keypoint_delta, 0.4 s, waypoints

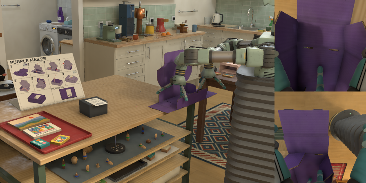R 488 652 2159, 6 100 6, 30 4 -95, 142, tips 0 -108 127, 95 55 129, -95 53 130. L 255 665 1976, -13 98 -16, -98 -11 14, 142, tips 0 114 125, 99 -62 123, -57 -33 148. Base. Camera 1587, 1 30 95, 100 -3 0

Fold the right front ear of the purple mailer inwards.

R509453553502502498501500498t500499499i500500500m497503497 L502518502495494487494499486t500498502i502505500m502507503 B500500500
